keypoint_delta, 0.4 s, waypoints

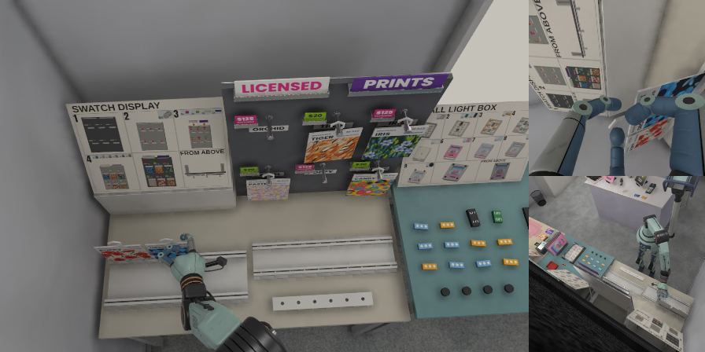R -230 1228 364, -28 40 87, -44 75 -48, 11, tips 0 -1 141, 17 10 108, -17 10 107. Base. Camera 1425, 0 91 41, 100 0 0

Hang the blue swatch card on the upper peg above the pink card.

R493534514499504498503497502t500500500i500500500m500500500 B500500500
